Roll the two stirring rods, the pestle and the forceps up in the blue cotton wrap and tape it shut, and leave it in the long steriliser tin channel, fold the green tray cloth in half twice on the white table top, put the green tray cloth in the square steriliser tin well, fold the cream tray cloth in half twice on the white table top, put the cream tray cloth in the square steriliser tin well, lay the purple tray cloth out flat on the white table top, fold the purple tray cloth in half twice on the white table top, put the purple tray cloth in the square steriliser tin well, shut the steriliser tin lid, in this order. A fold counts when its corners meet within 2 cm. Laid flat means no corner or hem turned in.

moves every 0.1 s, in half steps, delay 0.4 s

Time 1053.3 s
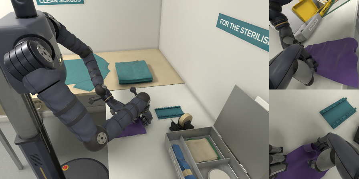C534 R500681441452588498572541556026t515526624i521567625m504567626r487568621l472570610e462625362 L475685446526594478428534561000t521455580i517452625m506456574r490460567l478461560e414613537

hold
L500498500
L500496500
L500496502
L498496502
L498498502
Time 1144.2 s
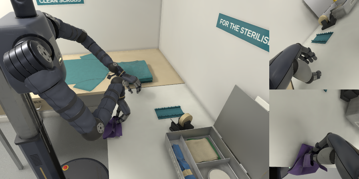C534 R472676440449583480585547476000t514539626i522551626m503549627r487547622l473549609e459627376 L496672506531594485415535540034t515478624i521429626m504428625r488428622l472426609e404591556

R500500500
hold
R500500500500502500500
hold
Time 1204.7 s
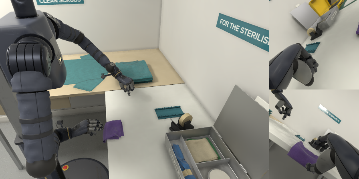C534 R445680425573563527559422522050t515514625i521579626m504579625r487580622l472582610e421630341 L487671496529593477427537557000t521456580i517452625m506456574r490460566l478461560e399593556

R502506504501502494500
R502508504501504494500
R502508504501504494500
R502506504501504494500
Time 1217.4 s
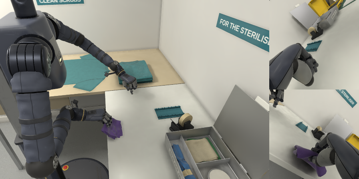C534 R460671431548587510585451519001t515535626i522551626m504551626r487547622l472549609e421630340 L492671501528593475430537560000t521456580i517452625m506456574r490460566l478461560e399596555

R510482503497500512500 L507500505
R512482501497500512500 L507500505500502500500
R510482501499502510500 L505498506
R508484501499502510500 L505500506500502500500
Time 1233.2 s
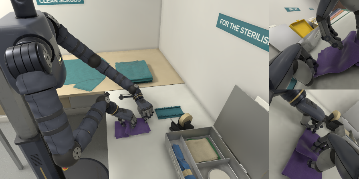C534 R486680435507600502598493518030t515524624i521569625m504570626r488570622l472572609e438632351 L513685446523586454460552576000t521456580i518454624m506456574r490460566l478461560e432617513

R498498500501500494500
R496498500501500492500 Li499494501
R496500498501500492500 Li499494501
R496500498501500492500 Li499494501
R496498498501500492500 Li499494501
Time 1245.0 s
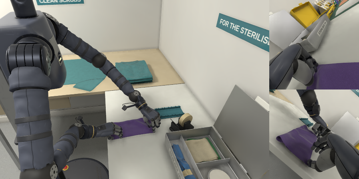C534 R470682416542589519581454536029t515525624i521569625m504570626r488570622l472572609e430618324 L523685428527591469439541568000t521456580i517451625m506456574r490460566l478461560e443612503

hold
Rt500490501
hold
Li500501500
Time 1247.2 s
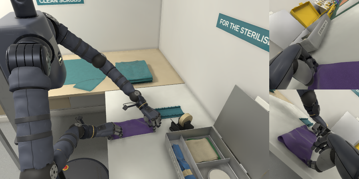C534 R470682416542589519581454536030t515524624i521569625m504570626r488570622l472572609e430618323 L524685428527591469439541568000t521456580i517453624m506456574r490460566l478461560e443612502

hold
hold
hold
hold
Rt500492501 Li499498501
hold
Li499497501
Rt500493501
hold
Li499498501
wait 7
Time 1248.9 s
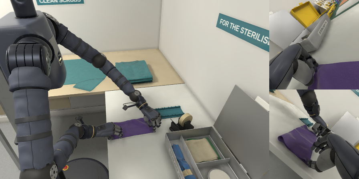C534 R470682416542589519582454536030t515524624i521569625m504570626r488570622l472572609e430618323 L524685429527591469439541568000t521456580i517452625m506456574r490460566l478461560e443612502

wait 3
Li500499500
hold
Rt501493501 Li500500499
Li500502499
Li500503499
hold
Li501505498
Li501507497
Li501507497
Li501506498
Li501505498
hold
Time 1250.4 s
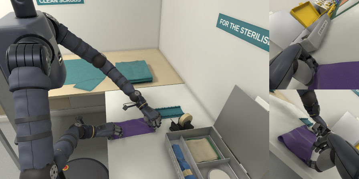C534 R470682416541589519582455536030t515524624i521569625m504570626r488570622l472572609e430618323 L524685428527591469439541568000t521456580i517453624m506456574r490460566l478461560e443612502

R500506500
Rt500493500
hold
Rt500490500i500504500m500503499r500504500l500503500 L500500500i500501500
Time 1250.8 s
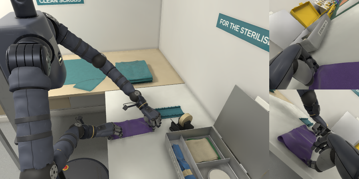C534 R470682416541589519582455536030t515524624i521569625m504570626r488570622l472572609e430618323 L524685428527591469439541568000t521456580i519459621m506456574r490460566l478461560e443612502

R500496498t500489501l500504500 L502492500
R500486496498502502500t500488501 L502482500i500500499
R502478496 L500474504i500499500
R502474500498502502500t500499500 L495470511i499494503
R500478504498504504500t500505500 L489470529i498492504
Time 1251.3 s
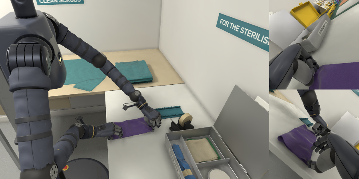C534 R470682416541589519582455536033t515523624i521571625m504571625r488572622l472573609e430618324 L524685428527591469439541568000t521456580i519461621m506456574r490460566l478461560e443612502

R501482508498504504500t500507500 L485472552i499494503
R501482510498504504500 L482472564
R501484512497506506500 L481472566
R499486510497506506500 L477476569
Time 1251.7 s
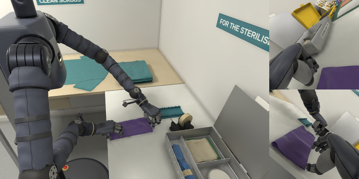C534 R470677415540590517583457535044t515514625i521573625m504573625r488574622l472576609e430617322 L524679430527591470439541568000t521456580i518456623m506456574r490460566l478461560e446607508

R499486510499504506500 L475478571
R499488512499504506500 L474484575500498502500
R499490514498506504500 L472490577502496502500
R500490516498506504500 L470494581502496502500e449492553
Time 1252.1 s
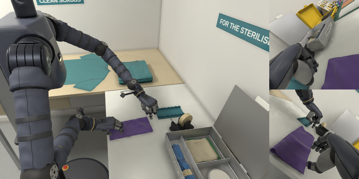C534 R470674417536592514586461532038t515520625i521573625m504573625r488574622l472576609e430618323 L520673444527591470439541568000t521456580i518453624m506456574r490460566l478461560e444601522

R500492516498504504500 L470494581
R500492516498504504500 L468496582502498502500
R499492514498506504500 L470496579502496502500
R499492514498506504500 L474498575500494502500
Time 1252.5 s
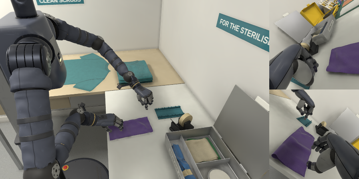C534 R470671420533594511589465529038t515520625i521573625m504573625r488574622l472576609e430620326 L514670461527592471437540567000t521456580i518453624m506456574r490460566l478461560e436596536

R499494514498504504500 L475502569500494502500
R499496514498504504500e506510519 L479504565500494502500
R499498514498504504500 L480506560500494500500
R499500514498504504500 L482508558500494500500
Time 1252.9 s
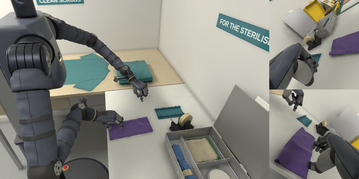C534 R470669423530595509591468526038t515520625i521573625m504573625r488574622l472576609e429623331 L507669479527592473435538565000t521456580i518453624m506456574r490460566l478461560e423595546

R501500514498504504500 L482506556500494500500
R499498510500504504500 L485504546500494500500
R499498506 L489504533500494500500
R500500504 L496504517
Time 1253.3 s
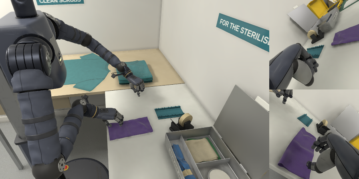C534 R470669426527596507593472524038t515520625i521573625m504573625r488574622l472576609e430626335 L502670494528593474432538562000t521456580i518453624m506456574r490460566l478461560e413595551

R502500502498500500500
R500500500
hold
L500498500
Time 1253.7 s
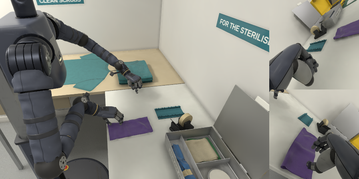C534 R470668428525597506594474522038t515520625i521573625m504573625r488574622l472576609e429628338 L500670503529593475429538559000t521456580i518453624m506456574r490460566l478461560e406596553

hold
hold
hold
R515504505500500504500t500497500i500504500m500505501r500504500l501504500
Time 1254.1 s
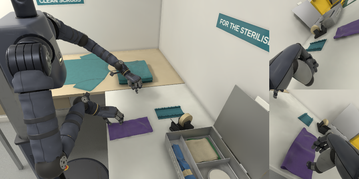C534 R470668429525597506594474522038t515520625i521573625m504573625r488574622l472576609e429628339 L500671503529593475429538559000t521456580i518453624m506456574r490460566l478461560e406596553

R527510509499500508500
R540512514497498512500
R548514517495496515500l500501500
R552516517495498515500t500499500
R548518517497498514500e543500524
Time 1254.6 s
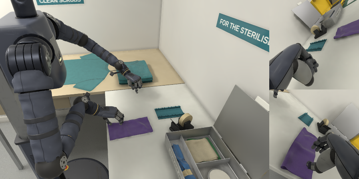C534 R471669429524597506594475522039t515519625i521574625m504574625r488574622l472576609e430628339 L500670503529593476429538559000t521456580i518453624m506456574r490460566l478461560e406596553

R540520514497498514500
R533522511497498514500
R525526507497500512500
R519528506497500508500
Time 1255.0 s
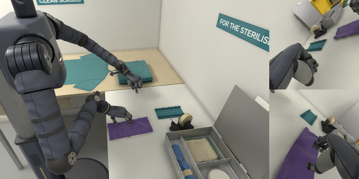C534 R480672432514599503596486524045t515517625i521577625m504578626r488577622l473579609e437629344 L500671503529593476429538559000t521456580i518453624m506456574r490460566l478461560e406596553

R513522505499500506500
R506518501
R502514500500500502500
R500510500
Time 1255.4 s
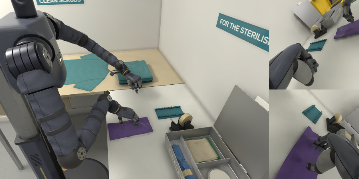C534 R488678434503600501597497525046t515516625i521577625m504578626r488577622l473579609e444629348 L500671503529593476429538559000t521456580i518453624m506456574r490460566l478461560e406596553

R500510500
R500510498
R500508498
R500508500
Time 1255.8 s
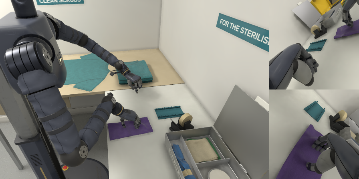C534 R489682435500600500597500525046t515516625i521577625m504578626r488577622l473579609e445629350 L500671503529593476429538559000t521456580i518453624m506456574r490460566l478461560e406596553

hold
Rm501500500
hold
hold
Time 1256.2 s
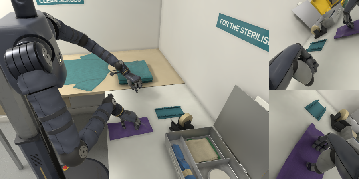C534 R489684435500600500597500525046t515516625i521577625m504577626r488577622l473579609e444630350 L500671503529593476429538559000t521456580i518453624m506456574r490460566l478461560e406596553

R498506498500500498500t500505500i500495500m500495500r500495500l500497500
L500500500
R500506498500500498500i500495500m500495500r500494500l500496500
Rt501505500i500495500m500495500r500494500l500496500
Rt501505500i500495500m500495500r500494500l500496500
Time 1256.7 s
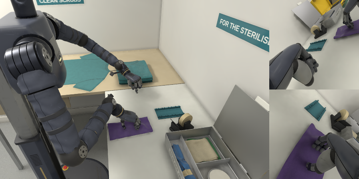C534 R490684435500600500597500525046t515516625i521577625m504577625r488577622l473579609e444630350 L500671503529593476429538559000t521456580i518453624m506456574r490460566l478461560e406596553

Ri500495500m500495500r500494500l500496500
Rt501506500i500495500m500495500r500494500l500496500
Rt500506500i500495500m500495500r500494500l500496500
Rt500506500i500495500m500495500r500494500l500495500
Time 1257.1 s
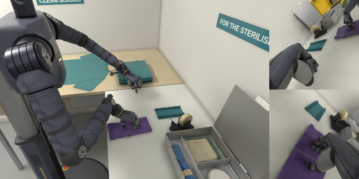C534 R489684435501600501597499525038t514518625i521571625m504571625r488571622l473575609e444630350 L500670503529593476429538559000t521456580i518453624m506456574r490460566l478461560e406596553

Rt500507500i500494500m500495500r500494500l500495500
Rt501507500i500494500m500495500r500494500l500494500
Rt501507500i500494500m500495500r500494500l500494500
Rt501507500i500494500m500495500r500494500l500494500
